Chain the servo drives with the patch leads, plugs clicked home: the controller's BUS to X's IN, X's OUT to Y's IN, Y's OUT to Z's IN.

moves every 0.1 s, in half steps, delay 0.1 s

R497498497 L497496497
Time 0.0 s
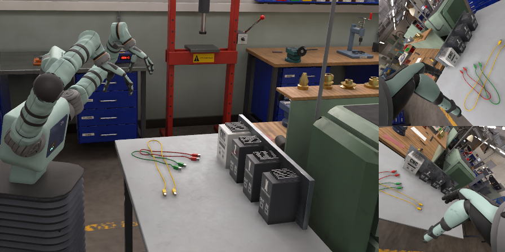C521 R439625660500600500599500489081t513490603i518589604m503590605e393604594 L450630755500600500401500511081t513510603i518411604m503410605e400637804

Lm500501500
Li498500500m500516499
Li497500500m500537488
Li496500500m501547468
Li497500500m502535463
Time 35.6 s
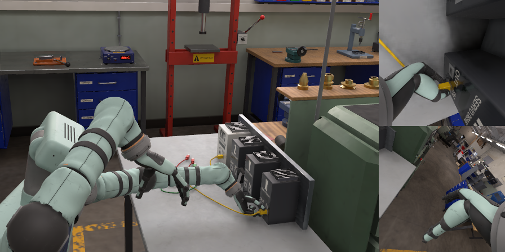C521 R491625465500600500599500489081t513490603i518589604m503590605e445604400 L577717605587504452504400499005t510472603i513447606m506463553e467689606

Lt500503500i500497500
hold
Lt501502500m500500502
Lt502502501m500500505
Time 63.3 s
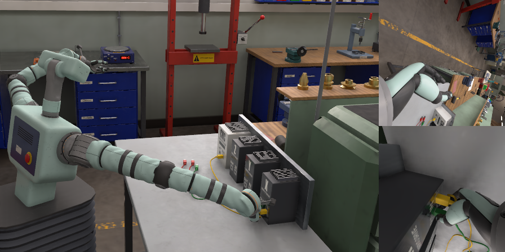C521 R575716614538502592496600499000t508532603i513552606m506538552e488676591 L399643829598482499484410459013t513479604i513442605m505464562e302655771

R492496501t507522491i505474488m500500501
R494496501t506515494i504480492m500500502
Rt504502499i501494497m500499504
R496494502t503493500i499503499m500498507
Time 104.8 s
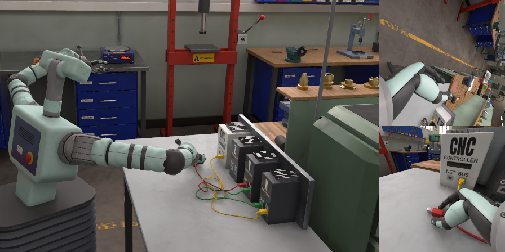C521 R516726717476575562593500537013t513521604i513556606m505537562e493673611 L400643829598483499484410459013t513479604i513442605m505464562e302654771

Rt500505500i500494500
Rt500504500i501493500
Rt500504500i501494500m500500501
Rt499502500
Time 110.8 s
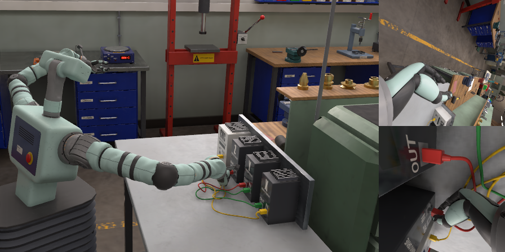C521 R552717681541502591495600500004t513527604i513548605m505538553e487676588 L400643829598483499484410459013t513479604i513442605m505464562e302654771

Rt502514495i503486494
Rt502516494i503484493
Rt503520492i504480491
R502496499t503521492i503478490
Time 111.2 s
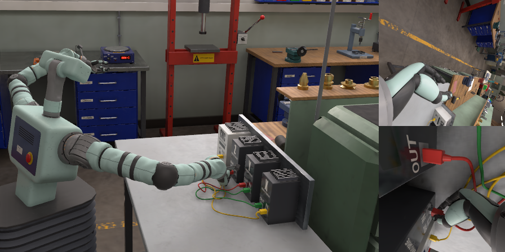C521 R553717681541502591495600500003t513528604i513548605m505538553e487676588 L400643829598483499484410459013t513479604i513442605m505464562e302654771

R506498499t503519493i504480491
R509498501t503521492i504478490
R512496502t504522491i505477489
R514496503i504477489
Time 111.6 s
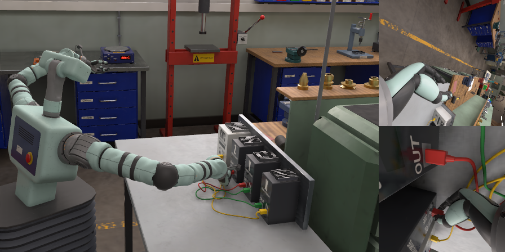C521 R554718681541502591494600500003t512528604i513548605m505538552e487677589 L399643829598483499484410459013t513479604i513442605m505464562e302654771

R514496503
R517496504
R517496504
hold
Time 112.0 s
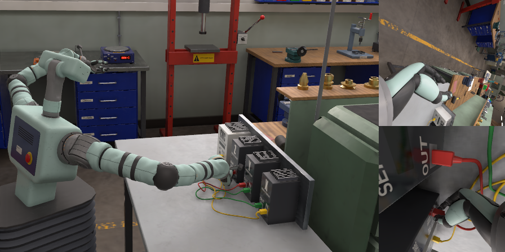C521 R556717681541503591494600500002t510529603i514549606m505538552e488678591 L399643829598482499484410459013t513479604i513442605m505464562e302654771

R512498502
hold
R510498502t508521491
R508498503
R503498501
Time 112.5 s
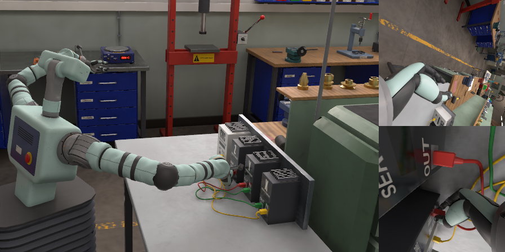C521 R556717681541503591494600500002t510529603i514549606m505538552e488678591 L399643829598482499484410459013t513479604i513442605m505464562e302655771

R497498499t507516494i503482492
R497498499t502506499i501494498
Rt499500500i500501500
Rt499500500i500502500
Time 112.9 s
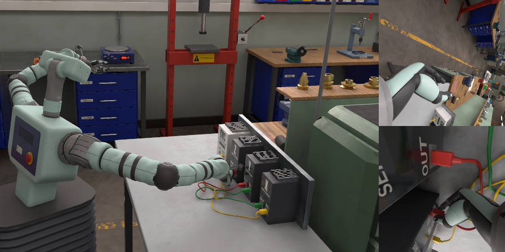C521 R556718681541502591495600500004t510527604i514549606m505538552e488677590 L400643829598483499484410459013t513479604i513442605m505464562e302654771

Rt499499499i500502500
Rt500499500i500502500
Rt500497500i500504500
Rt500497500
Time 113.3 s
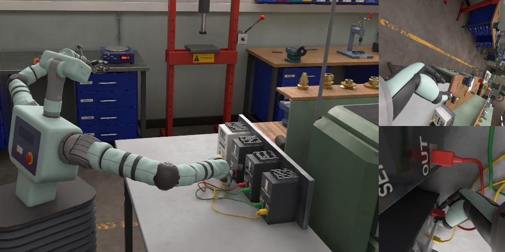C521 R556718681541502591495600500008t510525604i514552606m505538552e488677591 L400643829598483499484410459013t513479604i513442605m505464562e302654771

hold
Rt501500500i499502500m500498503
Rt502500501m500500505
Rt502500501m500499504
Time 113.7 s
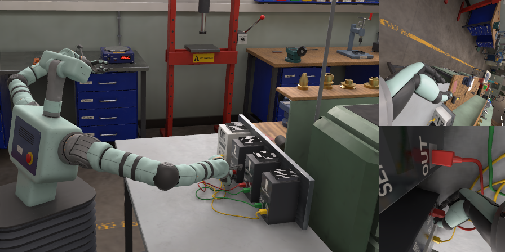C521 R556718681541502591495600500011t510523604i513556606m505537555e487677590 L400643829598483499484410459013t513479604i513442605m505464562e302654771

Rt502500501m500500503
Rm500498504
Rt501500500
R496496495t501498500i500501500m500499503
R490494481i500502500
